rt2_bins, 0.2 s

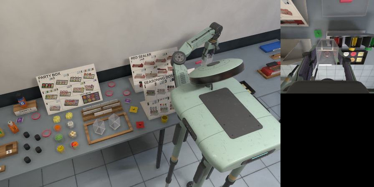R 641 -380 1062, -1 1 -100, -1 -100 -1, 55. Base. Camera -470 604 2107, 65 -25 -72, -36 -93 0

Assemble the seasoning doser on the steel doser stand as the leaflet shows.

0 127 103 125 128 128 129 142 128 128 128
